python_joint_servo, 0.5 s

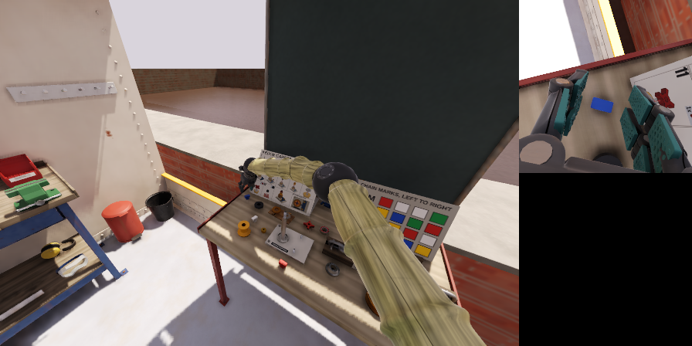R joints 99 -13 52 48 -63 -42 15, 960 322 913, 35 29 -89, 64 -77 0, 52. Torso joints 674. Base. Camera 137 22 1546, 83 21 -52, 25 -97 0
arm.servo_j([1.724, -0.222, 0.913, 0.835, -1.094, -0.729, 0.265])
arm.gripper.move(0.052)
torso.move(0.674)
base.move(0.000, 0.000, 0.000)

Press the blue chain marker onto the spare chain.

arm.servo_j([1.659, -0.248, 0.884, 0.768, -1.089, -0.705, 0.243])
